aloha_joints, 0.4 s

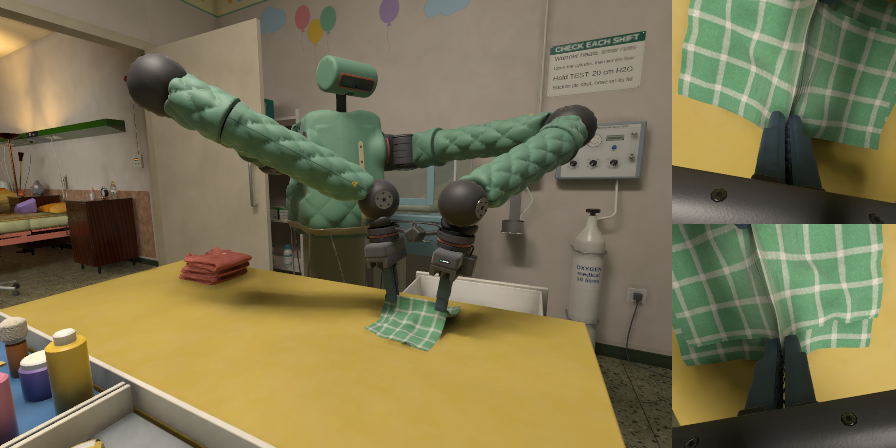R joints 107 30 -124 118 84 -54 40, 665 -34 872, 11 12 -99, 72 -69 0, 4. L joints 96 32 -111 102 100 -67 -67, 737 42 871, -11 -11 -99, -72 69 0, 2. Torso joints 654. Base. Camera 1330 -298 1143, -97 20 -16, 21 98 -2
[1.682, 0.551, -1.942, 1.787, 1.741, -1.175, -1.169, 0.02, 1.864, 0.528, -2.161, 2.056, 1.474, -0.941, 0.705, 0.03, 0.654, 0.000, 0.000, 0.000]

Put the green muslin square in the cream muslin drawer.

[1.733, 0.573, -1.926, 1.807, 1.788, -1.213, -1.173, 0.00, 1.920, 0.525, -2.132, 2.063, 1.556, -0.977, 0.671, 0.06, 0.653, 0.000, 0.000, 0.000]
